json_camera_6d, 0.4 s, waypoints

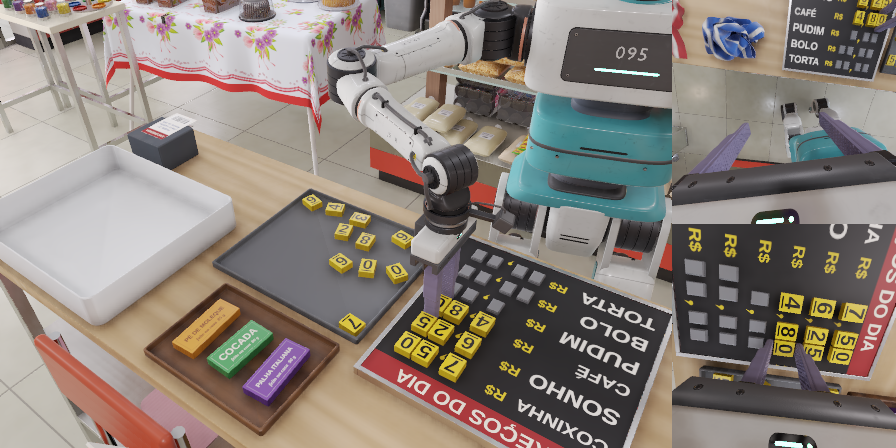R 173 128 952, 5 79 61, -59 52 -62, 41. L 594 -153 829, 4 79 61, -93 -19 31, 128. Base. Camera 1573, -5 -79 -61
{"right": {"position": [0.173, 0.128, 0.952], "rotation": [0.803, 0.331, -0.495, -0.593, 0.518, -0.616], "gripper": 0.041}, "left": {"position": [0.594, -0.153, 0.829], "rotation": [-0.358, 0.585, -0.727, -0.933, -0.187, 0.308], "gripper": 0.128}, "base": [0.000, 0.000, 0.000]}

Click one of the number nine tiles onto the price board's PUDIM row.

{"right": {"position": [0.173, 0.121, 0.947], "rotation": [0.804, 0.331, -0.494, -0.592, 0.517, -0.618], "gripper": 0.050}, "left": {"position": [0.595, -0.152, 0.829], "rotation": [-0.358, 0.586, -0.727, -0.933, -0.187, 0.308], "gripper": 0.128}, "base": [0.000, 0.000, 0.000]}
